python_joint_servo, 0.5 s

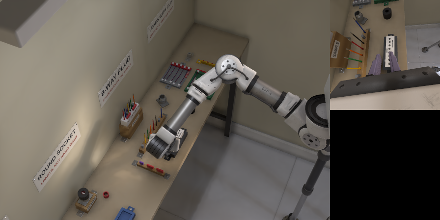R joints 32 108 -118 94 -91 101 154, 753 -66 71, -9 -67 -74, -99 13 0, 23. Torso joints 616. Camera 596 928 1534, 10 -61 -79, -99 -13 -3
arm.servo_j([0.554, 1.884, -2.054, 1.640, -1.594, 1.754, 2.680])
arm.gripper.move(0.023)
torso.move(0.616)

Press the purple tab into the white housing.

arm.servo_j([0.545, 1.921, -2.054, 1.758, -1.758, 1.621, 2.471])
arm.gripper.move(0.017)
